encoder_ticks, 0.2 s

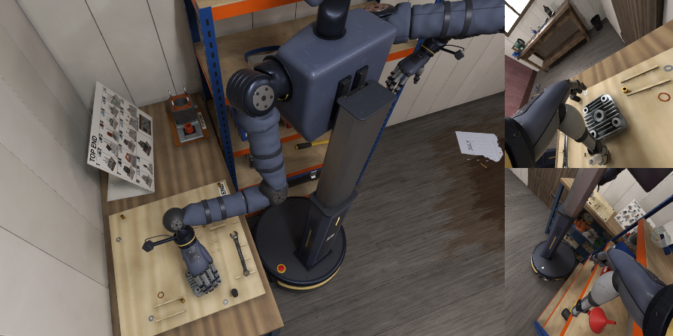R joints 72 143 -118 115 123 -70 -132, 17 -466 242, 0 0 -100, 13 99 0, 96, tips 15 -12 123, 21 106 124, 4 106 125, -13 107 122, -28 104 102. L joints -22 -1 77 104 -16 -103 96, -66 563 89, 0 0 -100, 100 -8 0, 96, tips 15 21 118, 21 -114 120, 4 -115 120, -12 -116 116, -28 -113 96. Torso joints 931. Base. Camera -428 561 1135, 46 -30 -83, -59 -81 -4
2868,3675,706,3361,3452,1254,548,96,15,-12,123,21,106,124,4,106,125,-13,107,122,-28,104,102,1801,2041,2922,3227,1869,873,3137,96,15,21,118,21,-114,120,4,-115,120,-12,-116,116,-28,-113,96,931,0,0,2048

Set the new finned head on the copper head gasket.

2868,3675,706,3361,3452,1254,548,96,15,-12,123,21,106,124,4,106,125,-13,107,122,-28,104,102,1802,2041,2922,3222,1868,878,3138,96,16,22,118,21,-115,119,4,-116,120,-12,-116,116,-28,-114,96,931,0,0,2048
